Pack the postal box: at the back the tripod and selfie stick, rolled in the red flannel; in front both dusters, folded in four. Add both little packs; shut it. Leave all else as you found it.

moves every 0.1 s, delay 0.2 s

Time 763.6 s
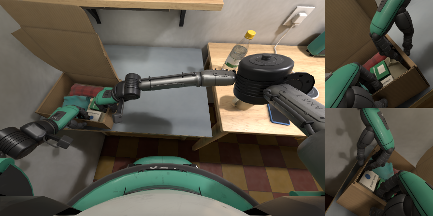C563 R445620308483599503403483516004t516533624i524551625m504552625r488553622l473554610e559557297 L422621296502599514484514402004t516466624i521448624m505447623r487447622l472445610e385545194 E500555

Lt500503500m499492501r500493499l500490500
Ll500494499
Ri495484492m501494497l501496498
Li500499500
hold
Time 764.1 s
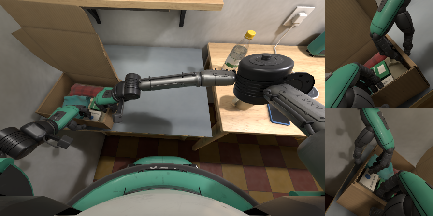C563 R445620308483599503403483516004t516533624i524551625m504552625r488552622l473554610e559557297 L422621296502599514484514402030t516476624i521432625m504431625r487431622l473429609e385545194 E500555

Ri497485493
hold
hold
L498495500
L496490501499500500500e494486505
L496488501498500501500e492483507
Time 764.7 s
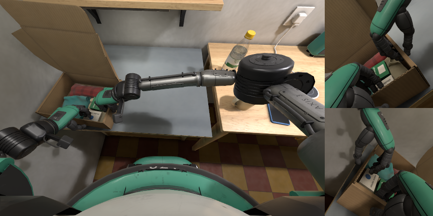C563 R445620308483599503403483515004t516533624i522552625m505552625r488553622l472554609e559557297 L422621296502599514484514402030t516476624i521431625m504431625r487431621l472428609e385545194 E500555

L496489502498501501500e493486506
Re501501500 L496489502e496488503
L496488501499500500500e498489500
L496488501499500500500e499491499
L496489501499500500500e499491499
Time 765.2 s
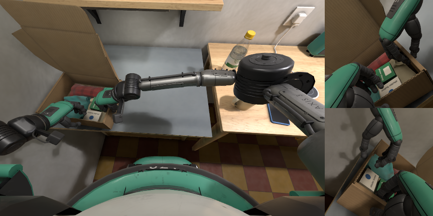C563 R445620308483599502403483515004t516533624i522552625m505552625r488553622l472554609e558556297 L420615297502599512483512402030t516476624i521431625m504431625r487431621l472428609e382538196 E500555

L497494501e499494502
Rm500495498r501494497l503496499 Le500500500
hold
hold
R502500500 L497496501502501500500t499504500i500496500m500496500r500496500l500497500
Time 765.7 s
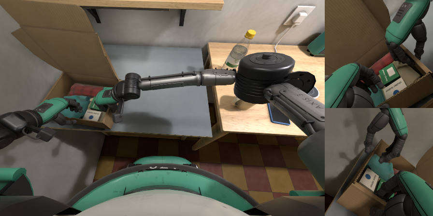C563 R445620308483599502403483515004t516533624i522552625m505552625r488553622l473554610e559556297 L418611297502599510483510402030t516476624i521431625m504431625r487431621l472428609e382535196 E500555

R504500501 L493492504504501500500t499509500i500491500m500490500r500491500l500491500
R505500501 L491490505505500499500t500514500i500486500m500486500r500488500l500488500
R505500501 L491489506505500499500t500517500i500483500m500484500r500483500l501487500
R505500501 L492488506505500499500t500517500i500483500m500483500r500484500l501488499
R505500501 L493487507505500499500t500512500r500487500
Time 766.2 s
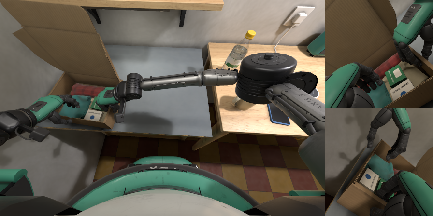C563 R446620308483599503403483515004t516533624i522552625m505553625r488553622l473554610e560556297 L416608299503599516483516403051t515486624i521420625m504420625r487421621l472418609e383533194 E500555

R505500501 L494486508505500500500l500496499
R505500501t504530487l501496498 L495485508506500500500l499496499
R505500501 L495484508508500499500
R505500501 L495483508510500498500
R505500501 L495482509511500498500
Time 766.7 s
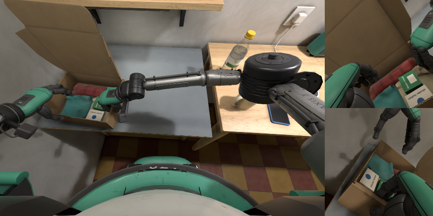C563 R448620309483598503403483515004t516533624i522552625m505553625r488553622l473554610e562556297 L412601303504596526483526405080t515501624i522406625m504406625r487405622l473406607e383531192 E500555

R505500501500502500500 L495481511512500498500
R505500502 L496479512512500498500
R505500502 L496478512512500498500
R506500501 L496478513511500498500
R506500501 L497477514511500498500
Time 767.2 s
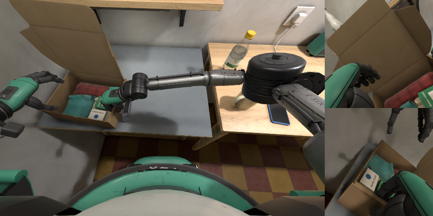C563 R451620309483599503403483516004t516533624i522552625m505553625r488553622l473554609e564556297 L410590310508589546484546413080t515501624i522406625m504405625r487405622l473406607e386532189 E500555

R505500501 L498477513512500498500
R505500501 L497478513512500498500
R505500501 L498479513512500498500
R505500501 L499481512511500498500
R504500501 L500481512511500498500
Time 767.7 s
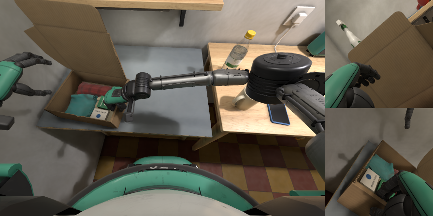C563 R453620309483599503403483517004t516533624i522552625m505553625r488552622l473554609e566556297 L408578318511577563486564425080t515501624i522406625m504405625r487405622l473406607e387538188 E500555

R504500501 L500482512510500498500
R505500501 L501483512510500498500
R505500501 L502483512510499499500
R505500501 L502483512510499499500
R505500501 L502483512510500498500
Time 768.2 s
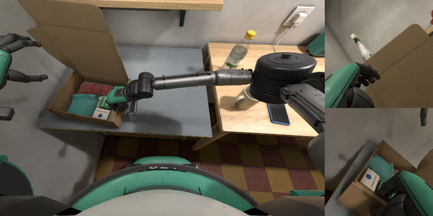C563 R455620310483599503403483516004t516533624i522552625m505553625r488552622l473554609e568556296 L408568325514563577489578438080t515501624i522406625m504405625r487405622l473406607e388549190 E500555

R504500501 L503484511509500498500
R504500501 L503485511509500499500
R505500501 L504485512510500499500
R505500501 L504485512510500498500
R504500501 L505485512510500498500
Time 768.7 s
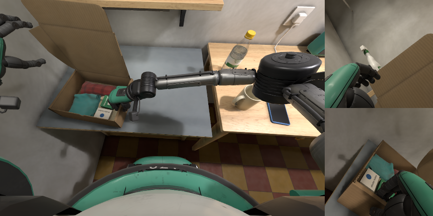C563 R457620310483599503403483516004t516533624i522552625m505553625r488552622l473554609e570555296 L409559332515548587491588453080t515501624i522406625m504405625r487405622l473406607e390561195 E500555

R504500501 L505487511509500498500
L503492506
L501497502502500500500
R501500500 L501499500
hold
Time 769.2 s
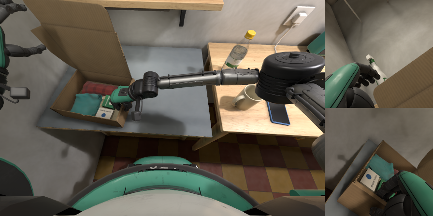C563 R459620310483599502403483516004t516533624i522552625m505553625r488552622l473554609e571555296 L411552337516535592494594466080t515501624i522406625m504405625r487405622l473406607e393571202 E500555

hold
R501503500
R501505500
R501507500
R501508500 L500500500
R501508500
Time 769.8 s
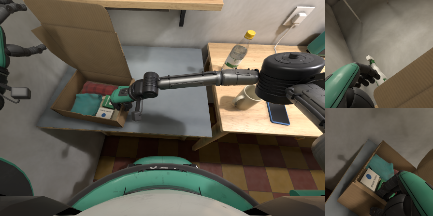C563 R458621311483598503403483516004t516534624i522552625m505553625r488552621l473554609e571555296 L411552337516534593494594466080t515501624i522406625m504405625r487405622l473406607e393571203 E500555

R501509500
hold
hold
Rt502530487i498485493m500493496r500497499l500499500
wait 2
L501498505e498500504
L504496509500501500500e494498509
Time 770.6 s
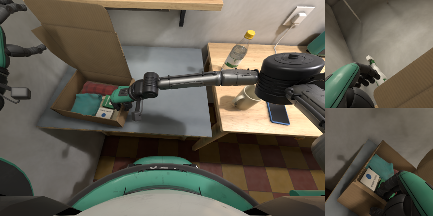C563 R458621311483598503403482516004t517534624i525552625m505552625r488553622l473554609e571555296 L411552337516534593494594466080t515501624i522406625m504405625r487405622l473406607e393571203 E500555

Rr501496498l501497499 L507495510501502500500e485487510
R500509499500500500500 L506496510e478475510
L502498511499500499500e478471511
L502498512e480471513
L503498512e483474515
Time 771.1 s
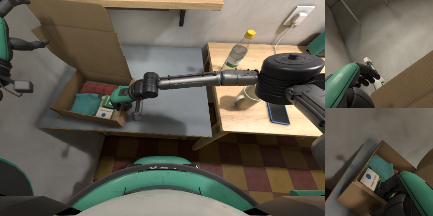C563 R458621311482598504403482516004t517533624i525552625m505552625r488552621l473554609e571556296 L414550341518534592493594467080t515501624i522406625m504405625r487405622l473406607e387566207 E500555

L503499512500500500500e486477516
L502500513e488479516
L502500513e489478517
L502500513e490478518
L502500513e492480519
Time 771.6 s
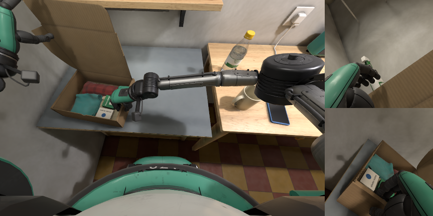C563 R458621311482598504403482516004t517533624i525552625m505552624r488552621l473554609e571556296 L416549348518534592494594466080t515501624i522406625m504405625r487405622l473406607e378552215 E500555

L502500513e494483518
L501499513e495483517
L501501512e496484517
L501504511e497485516
L501506510
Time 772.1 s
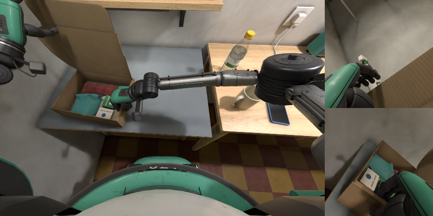C563 R458621311483598504403482516004t517533624i525552625m505552624r488552621l473554609e571556296 L417549354518534592494594466080t515501624i522406625m504405625r487405622l473406607e374542225 E500555

L501507509
L500507506500500500500
L500503503
hold
hold
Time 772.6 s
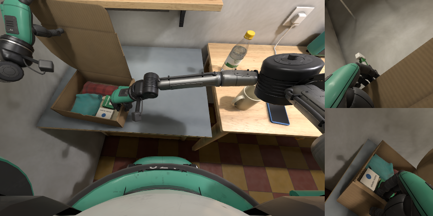C563 R458621311482598504403482516004t517533624i525552625m505552624r488552621l473554609e571556296 L418552358518534592494594466080t515501624i522406625m504405625r487405622l473406607e373535233 E500555

hold
hold
L499501502
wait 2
L499501501
hold
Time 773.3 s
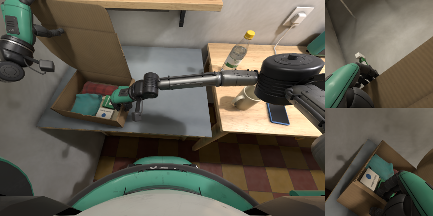C563 R458621311482598504403482516004t517533624i525552625m505552624r488552621l473554609e571556296 L417552358518534592494594466080t515501624i522406625m504405625r487405622l473406607e373534233 E500555

hold
L500502501
L500503501
L499503501
L499503501
L499504501
L500504501
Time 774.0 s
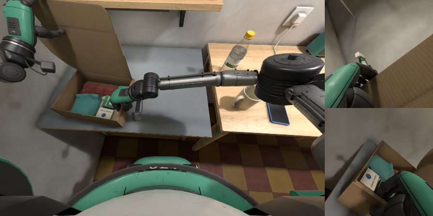C563 R458621311482598504403482516004t517533624i525552625m505552624r488552621l473554609e571556296 L417553358518534592494594466080t515501624i522406625m504405625r487405622l473406607e373534234 E500555

L500504501
L500504501l500499499
L499500501
L499500501i499501500
Ll499499500
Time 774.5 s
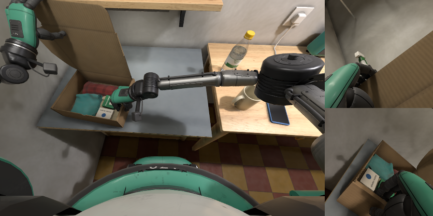C563 R458621311482598504403482516004t517533624i525552625m505552624r488552621l473554609e571556296 L418555359518534592494594467080t515501624i522405625m504405625r487405622l473404607e373533235 E500555

Ll499498499
Ll499498499
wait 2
L500502501501501500500l499498499
L500505500503501499500
L500506500505500499500
L500506500505500499500i501500500
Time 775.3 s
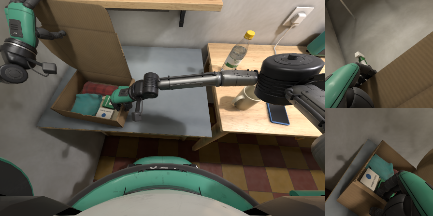C563 R458621311482598504403482516004t517533624i525552625m505552624r488552621l473554609e571556296 L418554358518534592493594467080t515501624i521406625m504405625r487405622l472405607e373533235 E500555

L499505499505500498500i501501501
L499505499505500498500i501502501
L499505499505500499500
L499505499505500499500i500504501
L499506498506500498500i500505501
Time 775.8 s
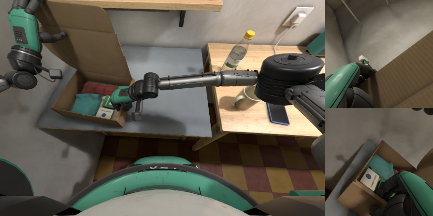C563 R458621311482598504403482516004t517533624i525552625m505552625r488552621l473554609e571556296 L418555358519524595495597477081t515500624i521403625m504405625r487405622l472403606e373531239 E500555

L499506499506500498500l500501500e503500511
L499506499505500499500t500501501i500506501e502502509
L500506499505500499500i500507501e502501510
L500506499506500498500e502499511
L499507500506500498500t501503500i500505501l500502501e503501513
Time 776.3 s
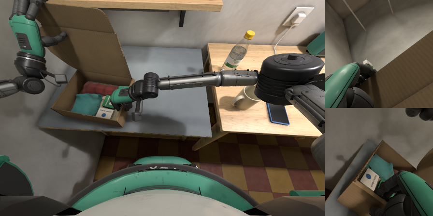C563 R458621311482598504403482516004t517533624i525552625m505552625r488552621l473554609e571556296 L417555356519514597497599487081t515500624i521403625m504405625r487405622l472403606e374531243 E500555

L499507500506500499500t501496500m500502500r500505500e503502512
L499507500506500499500t501489500i500508501m500504500
L499507500506500498500t501481500i500512501m500506500r500503500
L499506500506500498500r500503500
L499506500506500499500t501489500m500504500l500501500
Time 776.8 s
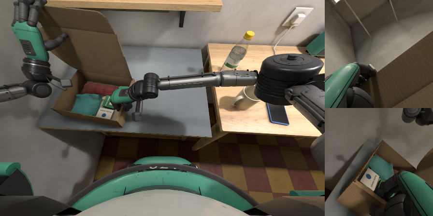C563 R458621311482598504403482516004t517533624i525552625m505552625r488553621l473554609e571556296 L417556355520503598499600497080t515499625i521403625m504407625r487407621l472404606e375532248 E500555

L499506500506500499500t501500500i500508501m500501500e503506510
L499506500t500506500i500506501m500499500l500501500
Lt500508500i500504501m500498500l500502501
Lt500510500m500498500
L500505502500500499500i500504501m500498500r500501500
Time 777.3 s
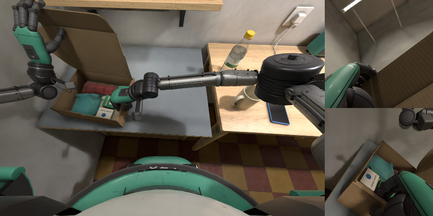C563 R458621311482598504403482516004t517533624i525552625m505552625r488553621l473554609e571556296 L417556354520493598501600506063t515486625i521405625m504412625r487408621l472405607e376533252 E500555

Lt500507499i500504500l500501500
Lt500506499
L499505500i500503500
L498506498l500502501
L498506497499500500500t500502500m500499500
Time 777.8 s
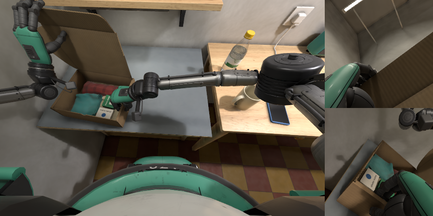C563 R458621311482598504403482516004t517533624i525552625m505552625r488552621l473554609e571556296 L417556354520493598501600507074t515496625i521405625m504409625r487408621l472405607e376533252 E500555

L498507496498500500500r500501500
L497507496l500501500
L497508496498500500500t500501500i500504501m500498500r501499501e499505493
L498508497t500502500i500504501m500497500r501499501e499505494
L498509497498500499500i500505502l500501501e499503495
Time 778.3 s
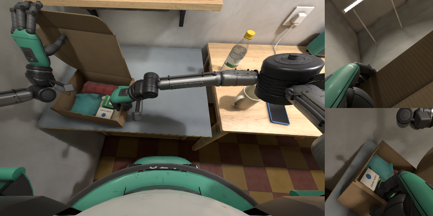C563 R458621311482598504403482516004t517533624i525552625m505552625r488553621l473554609e571556296 L416556351520494598501600506078t515499624i521403624m504408625r487406621l472403606e375533249 E500555

L498509497498500499500i500507502r500501500l499501501
R500510500 L498509497497500500500l499503501
L498509498i500511502r500503500
L498510498497500500500i500513502l500505502
L498511498i500514502r500503500
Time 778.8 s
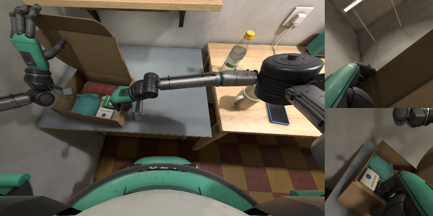C563 R458621311482598504403482516004t517533624i525552625m505552624r488552621l473554609e571556296 L416558349520496598500600504084t515501624i521399624m504406625r488403621l472401605e374534245 E500555

L498511498497500500500i500514502r500503500
L498510499497500500500l499502501
L498509499497500500500i500511502
L498508498497500500500r500499500
L498508498497500500500
